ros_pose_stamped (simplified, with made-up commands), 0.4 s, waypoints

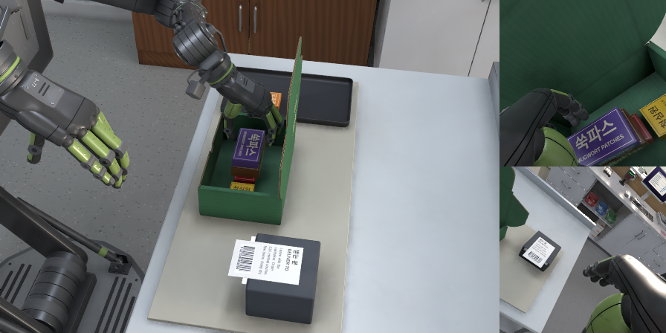R 370 -365 363, 0 0 -100, 100 0 0, 96, tips 15 -12 123, 21 106 124, 4 106 125, -13 107 122, -28 104 102. L 532 31 88, 0 0 -100, -100 -3 0, 60, tips 15 -10 125, 24 -84 126, 6 -84 126, -10 -40 64, -22 -39 59. Base. Camera 676 -918 925, -11 71 -69, 99 16 1
right_pose: {position: {x: 0.3700, y: -0.3646, z: 0.3626}, orientation: {x: -0.707, y: -0.707, z: 0.000, w: 0.002}}
right_gripper: {position: 0.0960}
right_thumb: {thumb_x: 0.0149, thumb_y: -0.0120, thumb_z: 0.1231}
right_index: {index_x: 0.0211, index_y: 0.1056, index_z: 0.1242}
right_middle: {middle_x: 0.0039, middle_y: 0.1063, middle_z: 0.1253}
right_ring: {ring_x: -0.0126, ring_y: 0.1067, ring_z: 0.1216}
right_little: {little_x: -0.0282, little_y: 0.1043, little_z: 0.1022}
left_pose: {position: {x: 0.5315, y: 0.0310, z: 0.0878}, orientation: {x: 0.716, y: -0.698, z: -0.002, w: 0.000}}
left_gripper: {position: 0.0596}
left_thumb: {thumb_x: 0.0150, thumb_y: -0.0095, thumb_z: 0.1246}
left_index: {index_x: 0.0239, index_y: -0.0840, index_z: 0.1256}
left_middle: {middle_x: 0.0061, middle_y: -0.0843, middle_z: 0.1258}
left_ring: {ring_x: -0.0095, ring_y: -0.0401, ring_z: 0.0641}
left_little: {little_x: -0.0215, little_y: -0.0393, little_z: 0.0590}
base: {forward: 0.0000, left: 0.0000, turn_left: 0.000}

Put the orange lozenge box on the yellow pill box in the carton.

right_pose: {position: {x: 0.3698, y: -0.3643, z: 0.3628}, orientation: {x: -0.707, y: -0.707, z: 0.000, w: 0.001}}
left_pose: {position: {x: 0.5311, y: 0.0970, z: 0.1121}, orientation: {x: 0.714, y: -0.700, z: -0.002, w: -0.001}}
left_thumb: {thumb_x: 0.0149, thumb_y: -0.0097, thumb_z: 0.1246}
left_index: {index_x: 0.0238, index_y: -0.0842, index_z: 0.1256}
left_middle: {middle_x: 0.0061, middle_y: -0.0847, middle_z: 0.1258}
left_ring: {ring_x: -0.0095, ring_y: -0.0401, ring_z: 0.0658}
left_little: {little_x: -0.0211, little_y: -0.0392, little_z: 0.0591}
